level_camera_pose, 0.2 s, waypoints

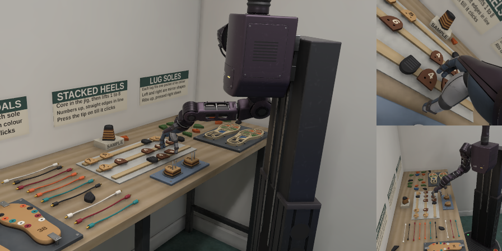R -49 543 1396, 0 100 0, -72 0 69, 64, tips 13 0 105, 20 77 105, 5 77 105, -9 34 55, -18 33 49. Base. Camera 601, 2 30 95, 100 -5 0
R488636599500600500428500569064t500500500i500500500m500500500r500500500l500500500 B500500500

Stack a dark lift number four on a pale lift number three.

R481640602500600500431500572064i500501500l500500501
